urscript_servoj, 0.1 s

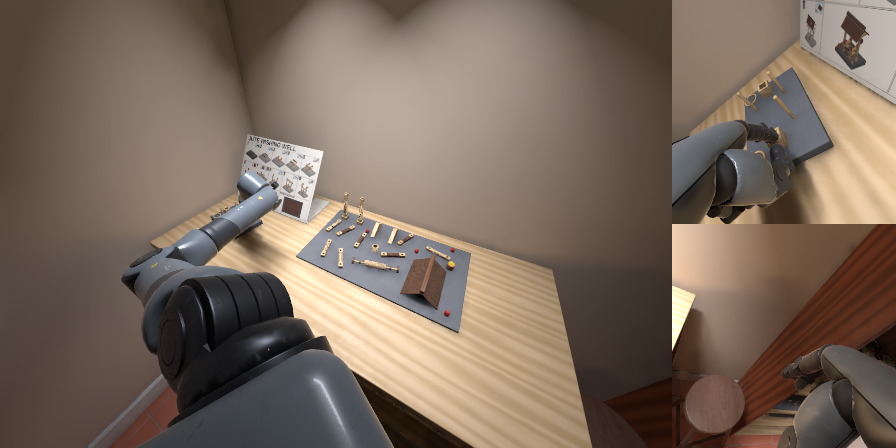R joints 38 75 -10 126 69 -93 48, 539 -274 1140, 0 0 -100, 100 0 0, 96, tips 17 -13 122, 29 106 123, 6 107 125, -18 107 121. L joints -37 56 38 85 37 -85 87, 150 802 850, 7 -13 -99, 50 -85 15, 0, tips 35 -77 94, 31 -123 114, 6 -40 64, -13 -37 59. Torso joints 633. Base. Head 60 39. Camera 92 76 1399, 39 67 -63, 87 -50 0
servoj([0.6675, 1.3173, -0.1819, 2.2025, 1.2106, -1.6155, 0.8364]) # right
rq_move(0) # right
set_thumb([0.017, -0.013, 0.122]) # right
set_index([0.029, 0.106, 0.123]) # right
set_middle([0.006, 0.107, 0.125]) # right
set_ring([-0.018, 0.107, 0.121]) # right
servoj([-0.6494, 0.9724, 0.6651, 1.4749, 0.6498, -1.4799, 1.5131]) # left
rq_move(255) # left
set_thumb([0.035, -0.077, 0.094]) # left
set_index([0.031, -0.123, 0.114]) # left
set_middle([0.006, -0.040, 0.064]) # left
set_ring([-0.013, -0.037, 0.059]) # left
set_torso([0.633])
set_base([0.000, 0.000, 0.0000])
set_head([1.0456, 0.6823])

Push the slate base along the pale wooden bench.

servoj([0.6611, 1.3187, -0.1769, 2.1977, 1.2123, -1.6114, 0.8300]) # right
servoj([-0.6401, 0.9532, 0.6405, 1.5804, 0.6327, -1.5418, 1.5786]) # left
set_thumb([0.035, -0.077, 0.095]) # left
set_index([0.029, -0.107, 0.122]) # left
set_base([0.000, 0.000, -0.0009])
